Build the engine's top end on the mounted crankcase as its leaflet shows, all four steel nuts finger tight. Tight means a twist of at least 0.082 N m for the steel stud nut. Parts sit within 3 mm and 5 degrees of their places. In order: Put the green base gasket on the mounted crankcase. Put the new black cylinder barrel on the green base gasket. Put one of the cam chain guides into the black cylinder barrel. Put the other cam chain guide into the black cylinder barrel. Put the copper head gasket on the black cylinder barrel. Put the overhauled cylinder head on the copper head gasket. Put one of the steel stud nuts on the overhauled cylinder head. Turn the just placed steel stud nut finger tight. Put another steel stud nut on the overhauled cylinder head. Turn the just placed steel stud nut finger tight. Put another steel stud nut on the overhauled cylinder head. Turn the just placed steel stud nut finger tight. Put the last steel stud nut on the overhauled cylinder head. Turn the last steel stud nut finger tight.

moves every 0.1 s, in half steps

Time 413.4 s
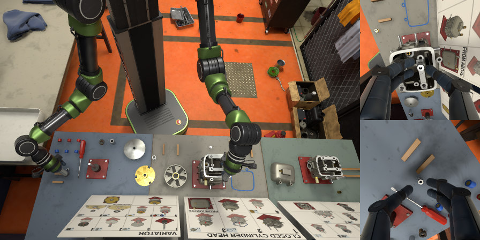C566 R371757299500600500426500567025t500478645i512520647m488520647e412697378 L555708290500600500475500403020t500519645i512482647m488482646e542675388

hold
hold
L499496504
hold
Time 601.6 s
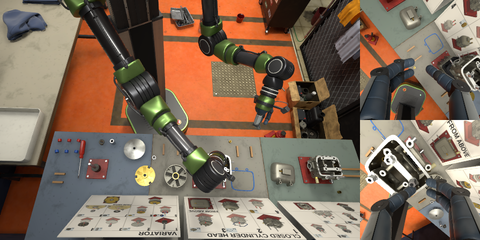C566 R539707289499600501441500419018t500484644i512519647m488519647e476645342 L593692333518593468432488427021t500520646i512482646m488482646e547675427

R522492495t500501500
R526494500t500501500
R523496501t500502500
Rt500502499
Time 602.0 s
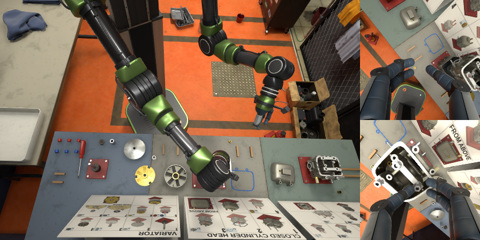C566 R542707289499600501441500419020t500482645i512519647m488519647e478643341 L593692333518593468432488427021t500520646i512482646m488482646e547675427

hold
hold
Rt500499500
hold
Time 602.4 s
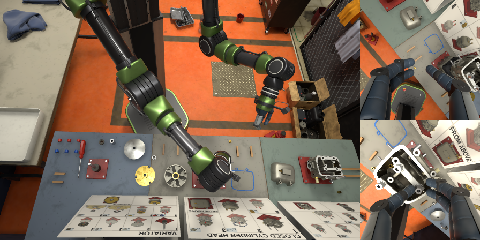C566 R543707289500600500440500420020t500482645i512519647m488519647e478644341 L594692333518593468432488427021t500520646i512482646m488482646e546675427

hold
R494496492t500499501
R493494484t500498501
R492494481
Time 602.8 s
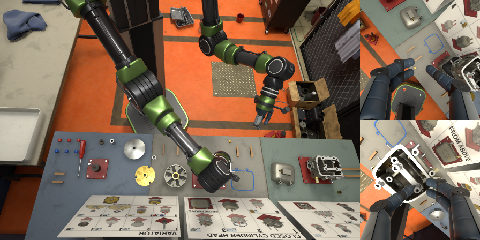C566 R543707288499600501440500420023t500479646i512519647m488519647e478643340 L594692333518593468432488427021t500520646i512482646m488482646e547675427

R494494482
R493498486t500503499
R492498488t500504499
Rt500505499
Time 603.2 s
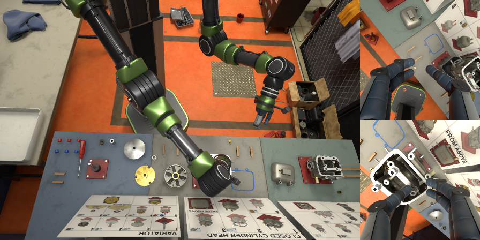C566 R543706285500600501440500420026t500476646i512519647m488519647e479639338 L594692333518593468432488427021t500520646i512482646m488482646e546675427

Rt500507498
hold
R493500499t500508498
Rt500508498
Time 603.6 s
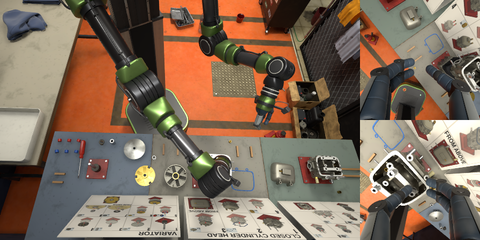C566 R543706284500600501440500420025t500477646i512519647m488519647e479639338 L594692333518593468432488427021t500520646i512482646m488482646e546675427

Rt500508498
Rt500508498
hold
hold
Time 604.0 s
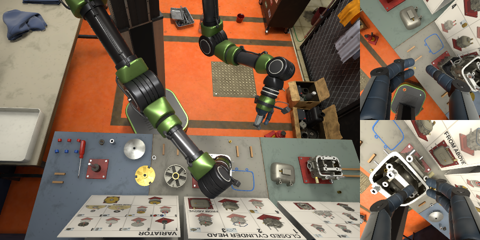C566 R543707284500600500440500420021t500481645i512519647m488519647e479638338 L594692333518593468432488427021t500520646i512482646m488482646e546675427

hold
Rt500503499
R489498501t500502499
R486500499t500501500
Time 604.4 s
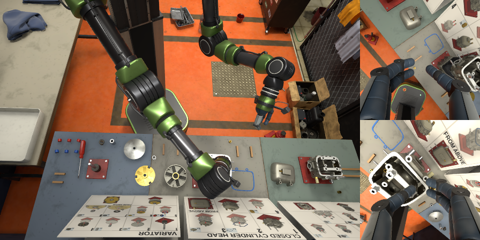C566 R543706284500600500440500420018t500484644i512519647m488519647e479638337 L594692333518593468432488427021t500520646i512482646m488482646e546675427

R483500496t500499500
R481500498
R479500501t500497501
R478498505t500497501
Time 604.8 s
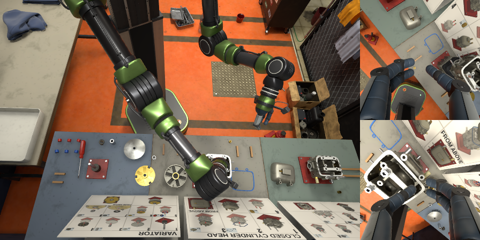C566 R540707282500600500440500420018t500484644i512519647m488519647e477639337 L594692333518593468432488427021t500520646i512482646m488482646e546675427

Rt500496501
R489500507t500495501
hold
Rt500494502
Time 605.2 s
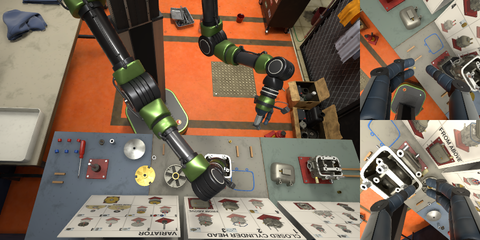C566 R538706283500600500440500420019t500483644i512519647m488519647e476641338 L593692333518593468432488427021t500520646i512482646m488482646e546675427

hold
Rt500494502
R497500510t500494502
R493500515t500493502
R491500521
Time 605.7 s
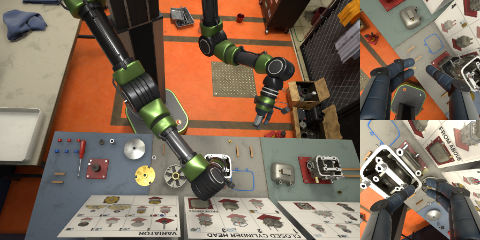C566 R538706283500600500440500420020t500482645i512519647m488519647e476642338 L593692332518593468432488427021t500520646i512482646m488482646e546675427

R494502523
R500502526t500492502
R507502524
R508500519
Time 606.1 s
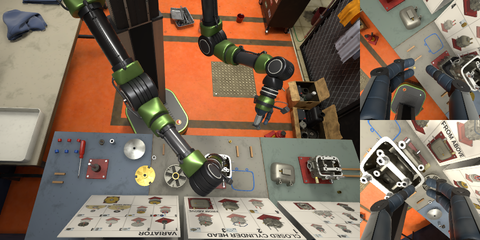C566 R537706286499600501440500420020t500482645i512519647m488519647e474646341 L593692333518593468432488427021t500520646i512482646m488482646e546675427

R508500512t500491502
hold
hold
hold
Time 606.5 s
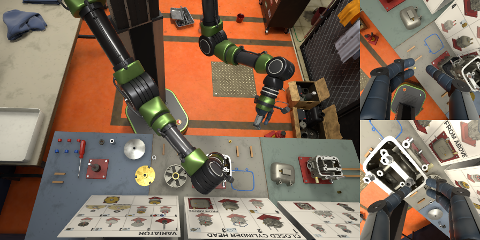C566 R538707287499600501441500420028t500474647i512519647m488519647e475646342 L594692333518593468432488427021t500520646i512482646m488482646e547675427

Rt500500499
Rt500502499
R502498501t500503499
R505496504t500504499
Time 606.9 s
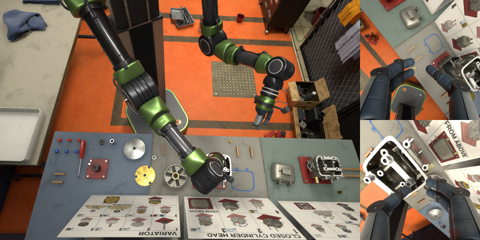C566 R538707287499600501441500419028t500474646i512519647m488519647e475646342 L594692333518593468432488427021t500520646i512482646m488482646e547675427

R509496505t500505499
R512494505t500505499
R513494500t500505499
R513494497t500505499
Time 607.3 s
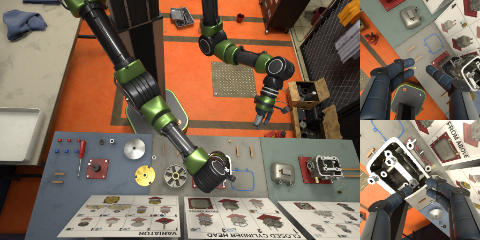C566 R539707288499600501441500419025t500477646i512519647m488519647e476645342 L594692333518593468432488427021t500520646i512482646m488482646e547675427

R515494497
R516496503t500505499
R515500507t500506499
hold
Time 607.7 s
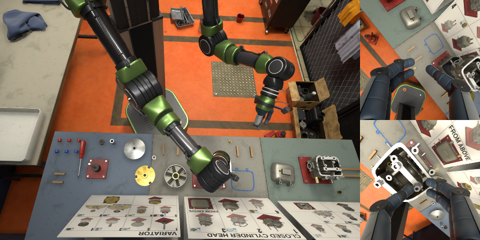C566 R542707289499600501441500420021t500481645i512519647m488519647e477644341 L594692333518593468432488427021t500520646i512482646m488482646e547675427

Rt500504499
Rt500502499
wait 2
Rt500501500
Rt500499500
hold
R497496500
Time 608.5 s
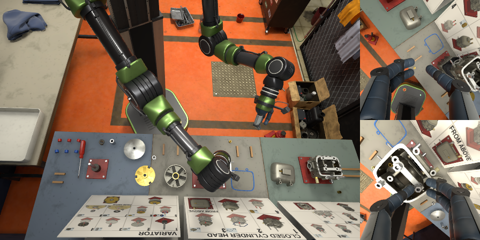C566 R543707289500600500440500420021t500481645i512519647m488519647e477644341 L594692333518593468432488427021t500520646i512482646m488482646e546675427

hold
hold
Rt500499500
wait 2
R494496492498500499500
R491496482
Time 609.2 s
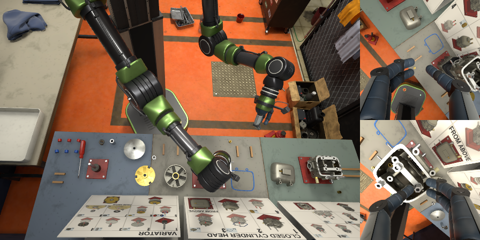C566 R543707288500600500440500420022t500480645i512519647m488519647e477643341 L594692333518593468432488427021t500520646i512482646m488482646e546675427

R489496478
R490496481
R491498485t500505500
R490500490t500507499
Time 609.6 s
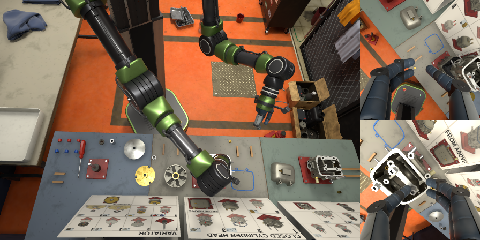C566 R542706285500600500441500420028t500474646i512519647m488519647e478641339 L594692333518593468432488427021t500520646i512482646m488482646e547675427

R488502493t500508499
Rt500509498
R485502496t500510498
R483502496500500500500t500511497
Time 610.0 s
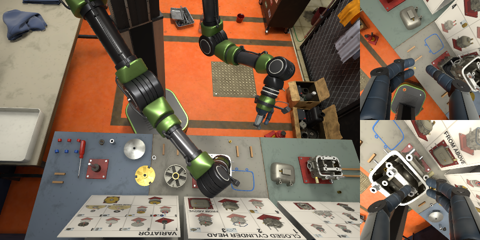C566 R542706284500600500440500420027t500475647i512519647m488519647e478640338 L594692333518593468432488427021t500520646i512482646m488482646e547675427

R480502496t500512497
R476502498t500513497
R473500504t500512497
R474500513
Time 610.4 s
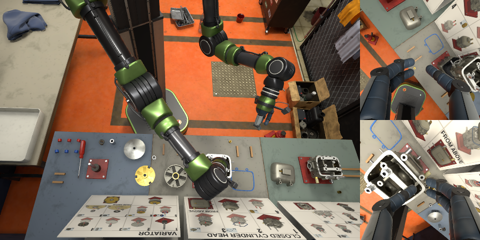C566 R540707283500600500440500420015t500487644i512519647m488519647e476641338 L594692332518593468432488427021t500520646i512482646m488482646e546675427

R483498514t500500499
R489498517t500494501
R496498515t500492502
R500500516
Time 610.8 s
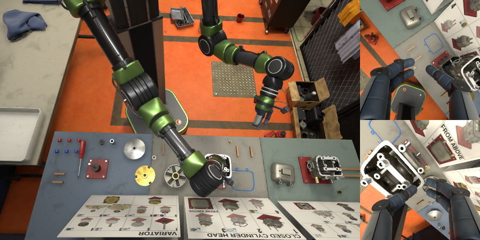C566 R537707285500600500440500420016t500486644i512519647m488519647e474645340 L593692333518593468432488427021t500520646i512482646m488482646e546675427

R503500515t500493502
R506500515t500491503
R509500515t500490503
R511500512t500489503
